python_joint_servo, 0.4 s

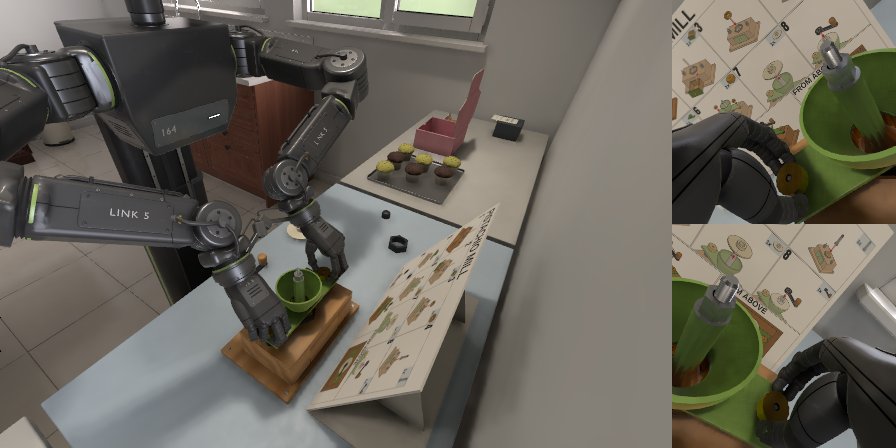R joints 96 49 -123 113 40 -58 95, 521 -203 118, -2 0 -100, 99 -13 -2, 26, tips 14 18 104, 19 56 104, 5 57 104, -8 34 53, -18 33 48. L joints 91 8 -116 96 48 -71 109, 516 -39 116, 0 -2 -100, -100 -9 0, 25, tips 13 -21 104, 20 -58 105, 5 -58 104, -8 -33 53, -18 -33 48. Torso joints 768. Base. Camera 771 -409 591, -42 67 -62, 83 56 4
right.servo_j([1.678, 0.849, -2.149, 1.976, 0.705, -1.012, 1.651])
right.gripper.move(0.026)
right.move_thumb(0.014, 0.018, 0.104)
right.move_index(0.019, 0.056, 0.104)
right.move_middle(0.005, 0.057, 0.104)
right.move_ring(-0.008, 0.034, 0.053)
right.move_little(-0.018, 0.033, 0.048)
left.servo_j([1.588, 0.140, -2.026, 1.674, 0.845, -1.239, 1.910])
left.gripper.move(0.025)
left.move_thumb(0.013, -0.021, 0.104)
left.move_index(0.020, -0.058, 0.105)
left.move_middle(0.005, -0.058, 0.104)
left.move_ring(-0.008, -0.033, 0.053)
left.move_little(-0.018, -0.033, 0.048)
torso.move(0.768)
base.move(0.000, 0.000, 0.000)

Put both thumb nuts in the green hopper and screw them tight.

right.servo_j([1.836, 0.892, -2.369, 1.847, 1.261, -0.345, 0.444])
right.gripper.move(0.036)
right.move_thumb(0.012, 0.016, 0.105)
right.move_index(0.020, 0.063, 0.105)
right.move_middle(0.005, 0.063, 0.106)
right.move_ring(-0.008, 0.034, 0.055)
right.move_little(-0.018, 0.033, 0.049)
left.servo_j([1.666, -0.103, -2.135, 1.424, 1.240, -1.434, 2.343])
left.gripper.move(0.036)
left.move_thumb(0.013, -0.015, 0.105)
left.move_index(0.020, -0.063, 0.106)
left.move_middle(0.006, -0.063, 0.105)
left.move_ring(-0.008, -0.034, 0.055)
left.move_little(-0.018, -0.033, 0.049)
torso.move(0.769)
